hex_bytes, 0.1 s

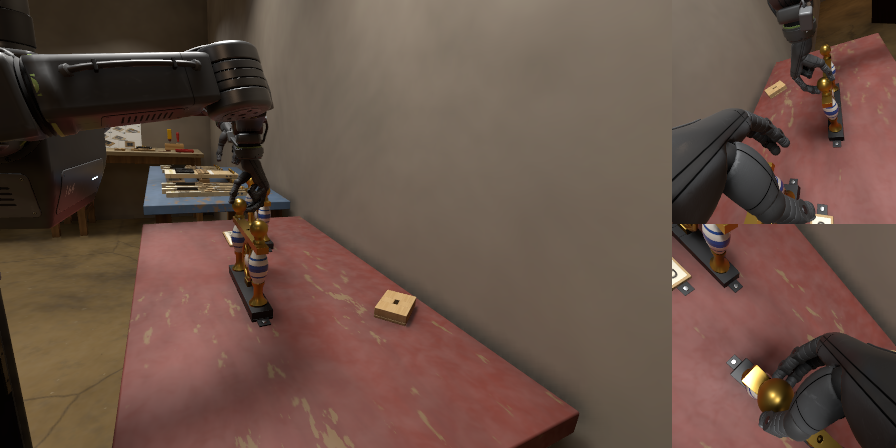R -220 193 824, -46 85 -26, 73 53 43, 29, tips 13 16 104, 20 58 105, 5 58 105, -8 35 47, -18 35 43. L -322 109 1050, -15 96 -25, -85 0 52, 58, tips 12 -4 104, 20 -74 105, 5 -74 105, -8 -34 56, -18 -33 50. Camera 386, 2 27 96, 100 -7 0

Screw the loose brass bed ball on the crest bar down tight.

7F18017FF7FB943A20D1480080080080080080080080080080080080080080080080080080080080080046F800800800800800800800800800800800800800800800
